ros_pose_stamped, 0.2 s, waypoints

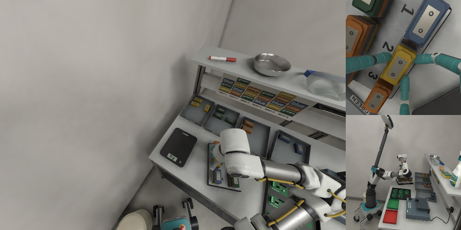R 423 -271 89, 1 -11 -99, 34 93 -10, 36, tips 0 -27 199, 19 14 198, -19 14 198. Base. Camera 312 -20 737, 56 -9 -82, -16 -99 0
pose: {position: {x: 0.4225, y: -0.2706, z: 0.0889}, orientation: {x: 0.173, y: 0.983, z: -0.055, w: 0.014}}
gripper: {position: 0.0363}
thumb: {thumb_x: 0.0000, thumb_y: -0.0273, thumb_z: 0.1993}
index: {index_x: 0.0188, index_y: 0.0135, index_z: 0.1983}
middle: {middle_x: -0.0187, middle_y: 0.0137, middle_z: 0.1984}
base: {forward: 0.0000, left: 0.0000, turn_left: 0.000}

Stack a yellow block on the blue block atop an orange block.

pose: {position: {x: 0.4228, y: -0.2702, z: 0.0865}, orientation: {x: 0.173, y: 0.983, z: -0.055, w: 0.014}}
gripper: {position: 0.0216}
thumb: {thumb_x: 0.0000, thumb_y: -0.0202, thumb_z: 0.1977}
index: {index_x: 0.0159, index_y: 0.0086, index_z: 0.1973}
middle: {middle_x: -0.0167, middle_y: 0.0077, middle_z: 0.1984}
